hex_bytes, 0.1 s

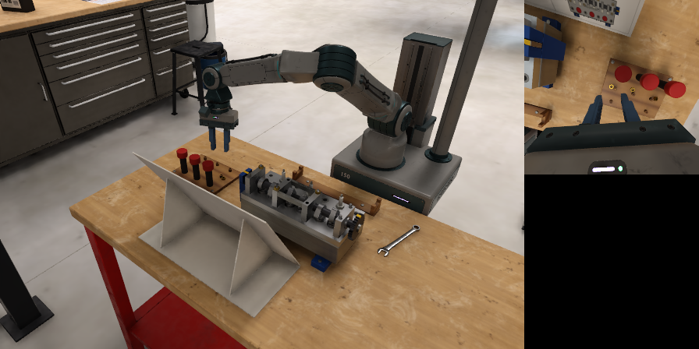R -133 644 1054, -2 99 -12, -96 2 28, 33. Base. Camera 783, 0 58 81, 100 0 0

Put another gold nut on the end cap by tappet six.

7818CF89281380872AB21800800800
